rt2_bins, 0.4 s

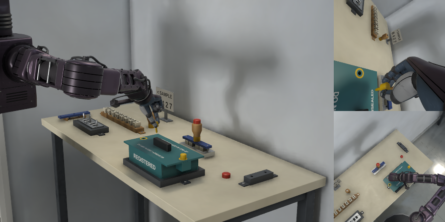R 399 -298 131, 34 -15 -93, 68 72 13, 11, tips 11 26 104, 20 49 106, 6 50 105, -9 35 47, -18 35 43. Base. Camera -501 -1494 585, 60 75 -27, 78 -62 -1

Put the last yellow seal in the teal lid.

0 116 151 122 128 127 161 255 129 129 128 128 128 128 128 128 128 128 128 128 128 128 128 128 128 128
